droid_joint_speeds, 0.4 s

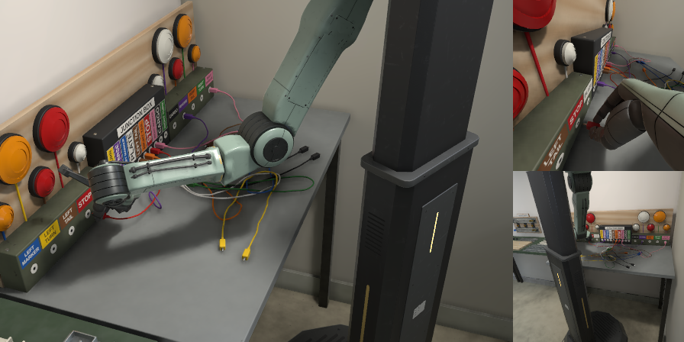R joints -73 24 69 -46 -102 140, 415 466 55, 45 21 -87, 44 -90 1, 0, tips 20 42 148, 22 70 150, 8 54 76, -13 52 67. Torso joints 761. Base. Camera -670 940 880, 63 -56 -54, -67 -74 -1

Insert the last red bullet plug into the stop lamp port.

[0.00, 0.01, -0.04, 0.00, 0.02, 0.02, 1.00, 0.000, 0.000, 0.000, 0.000, 0.000, 0.000, 0.000, 0.000, 0.000, 0.000, 0.000, 0.000, 0.000, 0.000, 0.000, 0.000]
